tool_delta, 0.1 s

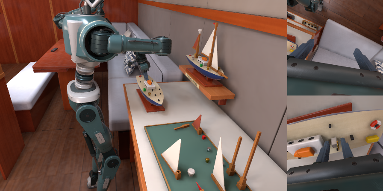R 32 511 1292, 26 96 6, -23 0 97, 31. L -315 269 1591, 1 100 -1, -36 1 93, 110. Base. Camera 629, 1 44 90, 100 -2 0

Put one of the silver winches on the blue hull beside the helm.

R500500499500500500502 L500500500 B500500500
